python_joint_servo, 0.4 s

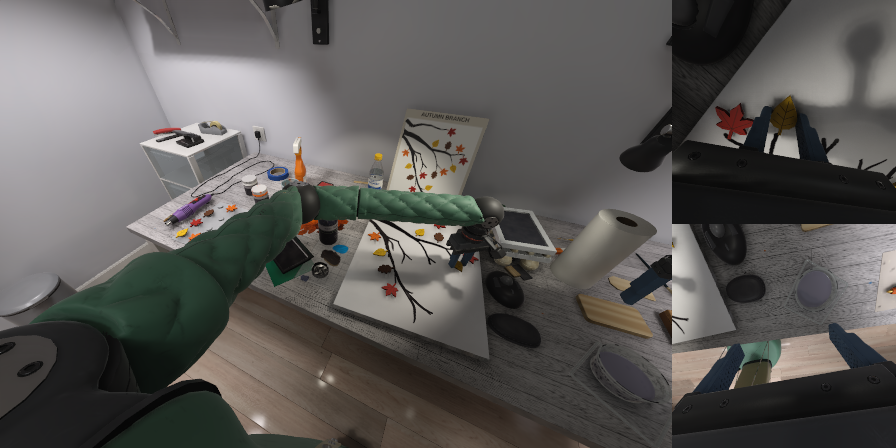R joints 125 83 -117 133 98 -93 50, 523 -424 1040, 0 0 -100, 0 -100 0, 110. L joints 73 11 -86 88 73 -90 -73, 745 -170 795, 0 0 -100, -51 86 0, 33. Torso joints 630. Base. Head 21 41. Camera 140 24 1397, 70 27 -66, 35 -93 -1
right.servo_j([2.188, 1.443, -2.047, 2.324, 1.708, -1.619, 0.869])
right.gripper.move(0.110)
left.servo_j([1.271, 0.194, -1.506, 1.536, 1.269, -1.563, -1.269])
left.gripper.move(0.033)
torso.move(0.630)
base.move(0.000, 0.000, 0.000)
head.move(0.363, 0.710)

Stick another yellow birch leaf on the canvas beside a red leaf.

right.servo_j([2.189, 1.443, -2.047, 2.325, 1.709, -1.620, 0.870])
left.servo_j([1.270, 0.193, -1.507, 1.536, 1.268, -1.563, -1.268])
left.gripper.move(0.048)
